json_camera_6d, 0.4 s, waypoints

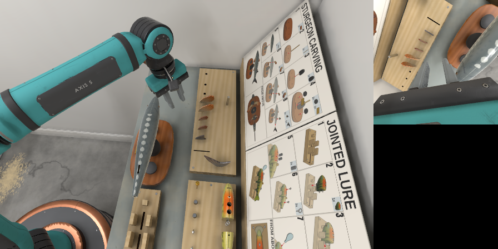R -33 -75 739, 23 59 77, -79 58 -20, 31. Base. Camera 1645, -3 -50 -87
{"arm": {"position": [-0.033, -0.075, 0.739], "rotation": [0.568, 0.563, -0.600, -0.789, 0.580, -0.204], "gripper": 0.031}, "base": [0.000, 0.000, 0.000]}

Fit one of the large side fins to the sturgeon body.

{"arm": {"position": [0.039, -0.120, 0.830], "rotation": [0.874, -0.021, -0.486, -0.235, 0.857, -0.459], "gripper": 0.024}, "base": [0.000, 0.000, 0.000]}
